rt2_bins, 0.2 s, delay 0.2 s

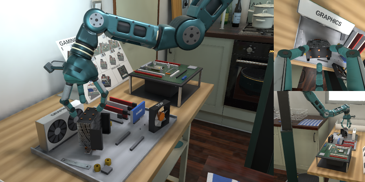R 582 124 155, -2 -8 -100, -63 -77 8, 67, tips 0 -42 153, 36 21 152, -36 21 152. Base. Camera 431 759 488, 0 -91 -41, -100 0 0

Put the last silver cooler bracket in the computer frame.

0 128 128 122 128 128 128 138 128 128 128 128 128 128 128 128 128 128 128 128
